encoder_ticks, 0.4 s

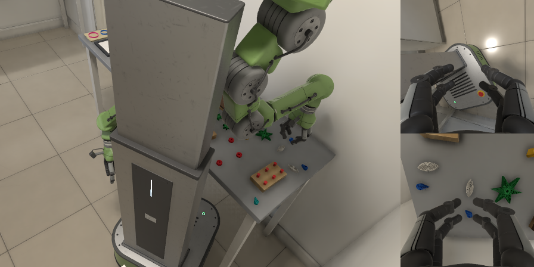R joints 35 -37 44 97 134 129 28, 295 -348 839, 1 0 -100, 33 94 0, 21, tips 18 -18 146, 18 19 146, -18 18 146, -18 -19 147. L joints 100 -9 -1 47 135 62 -45, -29 273 523, -33 -26 -91, 54 74 -41, 50, tips 18 33 147, 18 -33 147, -18 -33 147, -18 33 147. Torso joints 766. Base. Camera -598 -244 1630, 66 20 -73, 42 -90 13
2448,1628,2545,3148,3570,3517,2365,21,18,-18,146,18,19,146,-18,18,146,-18,-19,147,3190,1951,2040,2582,3588,2757,1536,50,18,33,147,18,-33,147,-18,-33,147,-18,33,147,766,0,0,2048

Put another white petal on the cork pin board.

2441,1627,2512,3163,3581,3494,2460,21,18,-18,146,18,18,146,-18,19,146,-18,-19,147,3190,1951,2040,2582,3588,2756,1536,50,18,33,147,18,-33,147,-18,-33,147,-18,33,147,766,0,0,2048
